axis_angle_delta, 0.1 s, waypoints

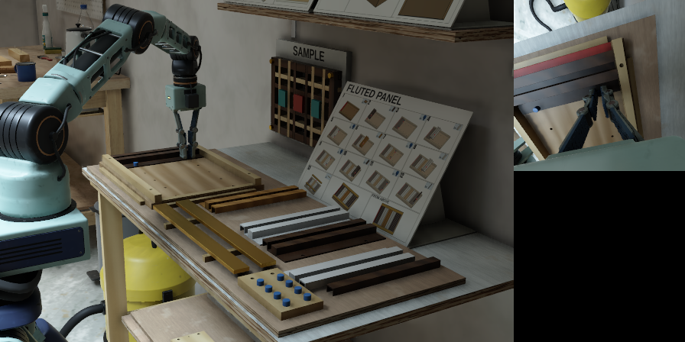R 531 438 911, 0 0 -100, 100 0 0, 10. Base. Camera -220 -1288 1418, 47 83 -29, 87 -49 0

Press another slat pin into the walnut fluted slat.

position: 0.0 0.0 0.3; rotation: 0.08 0.99 0.06 0.3; gripper: 2.1
base: 0.0 -0.1 0.0
